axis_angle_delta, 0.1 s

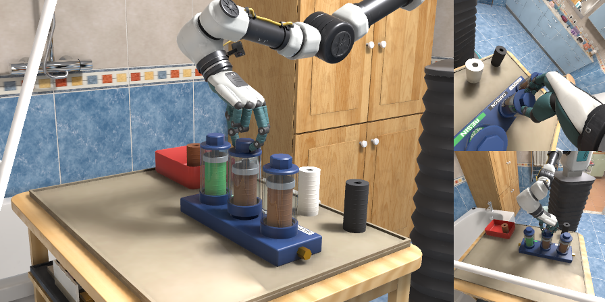R 538 -389 996, 0 0 -100, 13 99 0, 29, tips 14 26 124, 24 68 125, 6 71 125, -10 43 56, -22 41 51. Base. Camera 1429 113 1244, -83 -50 -25, -52 85 0

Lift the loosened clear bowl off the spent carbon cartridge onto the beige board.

position: 0.1 0.1 0.2; rotation: 0.01 0.01 1.00 7.2; gripper: 1.5; thumb: -0.1 1.1 -0.3; index: -0.1 -0.4 -0.1; middle: 0.0 -0.7 -0.2; ring: 0.0 0.0 0.0; little: 0.0 0.0 0.0
base: 0.0 0.0 0.0
